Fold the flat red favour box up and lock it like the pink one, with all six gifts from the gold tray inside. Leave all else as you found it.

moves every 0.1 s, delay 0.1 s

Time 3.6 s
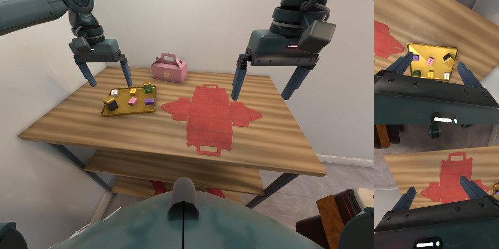C547 R543548318500600500400500497110e609505285 L436561354500600499400500497110e396515292 E499546

R507508512500518500500 L514504504500518500500
R508508512500518500500 L515504504500518500500
R509509513500518500500 L517504505500518500500
R510510516500519500500 L519504505500518500500
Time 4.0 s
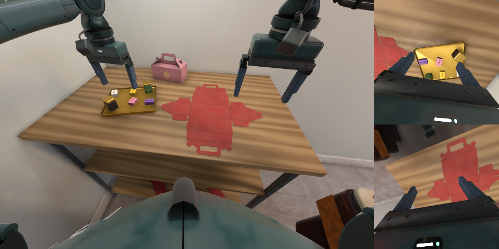C547 R546551324500600500403500526104e610507286 L443562356500600499403500526104e400516295 E499546

R511512518500518500500e501502500 L522505506500518500500
R511512518501518500500 L523505506501518500500
R512512519501518500500 L523505506501518500500e517499510
R512513519500518500500 L524505506500518500500
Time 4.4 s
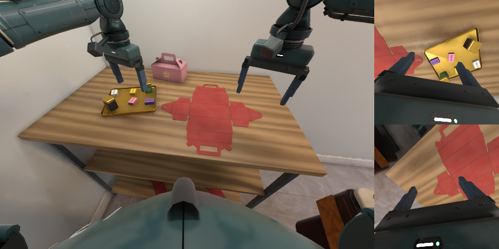C547 R551556331500600500415500552104e610508286 L452564358500600500414500552104e406517299 E499546

R512513520500518500500 L525505506500519500500
R512512520500518500500 L524506506500518500500
R512513519501518499500 L524506506500518500500
R511514519501518499500 L524507506500518500500
